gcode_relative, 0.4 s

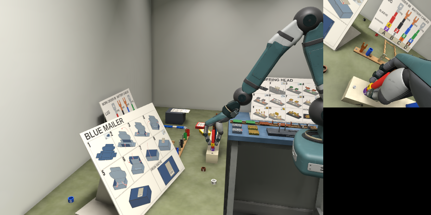R 472 44 899, -3 11 -99, 100 -9 -4, 12, tips 15 31 125, 24 58 126, 6 58 126. Base. Camera 216 1156 1339, 40 -88 -25, -91 -41 0

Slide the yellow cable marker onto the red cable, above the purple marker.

G91 G1 X-0.3 Y-0.1 Z-5.4 A-0.1 B0.1 C-0.1 S30.2
M100 (thumb) -0.2 -10.2 0.4
M100 (index) 0.1 10.4 0.2
M100 (middle) 0.0 11.6 0.3
